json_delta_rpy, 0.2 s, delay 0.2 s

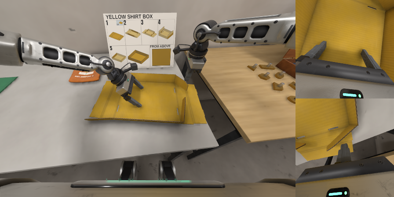R 515 -204 66, -1 0 -100, 100 -8 -1, 0. L 439 40 18, -3 -61 -79, -100 4 0, 110. Base. Head 0 52. Camera 114 0 401, 62 0 -78, 0 -100 0

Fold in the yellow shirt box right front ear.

{"right": {"position": {"x": -5.4, "y": 25.1, "z": -0.2}}}
